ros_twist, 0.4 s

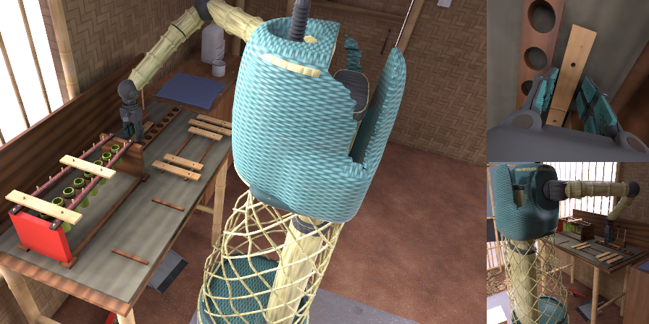R 720 -212 40, 0 -1 -100, 100 -5 0, 46. Base. Camera -58 1007 1084, 16 -75 -64, -95 -28 10

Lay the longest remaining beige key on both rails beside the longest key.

twist: {linear: {x: -0.001, y: 0.000, z: -0.015}, angular: {x: 0.00, y: 0.00, z: 0.00}}
gripper: {position: 0.046}
cmd_vel: {linear: {x: 0.000, y: 0.000}, angular: {z: 0.000}}
